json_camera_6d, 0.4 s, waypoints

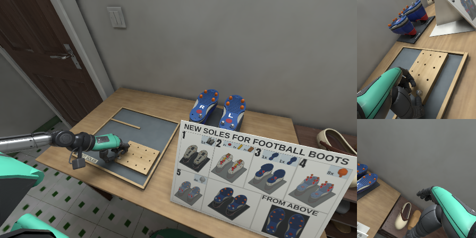R 462 -157 137, 3 71 70, 34 -67 66, 96, tips 15 -12 123, 21 106 124, 4 106 125, -13 107 122, -28 104 102. L -253 159 586, 4 71 70, -80 45 -41, 14, tips 17 -26 107, 17 -68 108, 6 -44 74, -10 -40 66, -21 -39 60. Base. Head 20 39. Camera 554, -4 -71 -70
{"right": {"position": [0.462, -0.157, 0.137], "rotation": [-0.940, -0.215, 0.264, 0.338, -0.670, 0.661], "gripper": 0.096, "thumb": [0.015, -0.012, 0.123], "index": [0.021, 0.106, 0.124], "middle": [0.004, 0.106, 0.125], "ring": [-0.013, 0.107, 0.122], "little": [-0.028, 0.104, 0.102]}, "left": {"position": [-0.253, 0.159, 0.586], "rotation": [0.604, 0.544, -0.583, -0.796, 0.445, -0.410], "gripper": 0.014, "thumb": [0.017, -0.026, 0.107], "index": [0.017, -0.068, 0.108], "middle": [0.006, -0.044, 0.074], "ring": [-0.010, -0.040, 0.066], "little": [-0.021, -0.039, 0.060]}, "base": [0.000, 0.000, 0.000], "head": [0.349, 0.681]}

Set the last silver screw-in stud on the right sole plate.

{"right": {"position": [0.463, -0.157, 0.138], "rotation": [-0.940, -0.215, 0.265, 0.340, -0.671, 0.659], "gripper": 0.096, "thumb": [0.015, -0.012, 0.123], "index": [0.021, 0.106, 0.124], "middle": [0.004, 0.106, 0.125], "ring": [-0.013, 0.107, 0.122], "little": [-0.028, 0.104, 0.102]}, "left": {"position": [-0.253, 0.171, 0.598], "rotation": [0.604, 0.544, -0.582, -0.796, 0.445, -0.410], "gripper": 0.014, "thumb": [0.017, -0.026, 0.107], "index": [0.017, -0.068, 0.108], "middle": [0.007, -0.044, 0.074], "ring": [-0.010, -0.040, 0.066], "little": [-0.021, -0.039, 0.059]}, "base": [0.000, 0.000, -0.001], "head": [0.349, 0.680]}
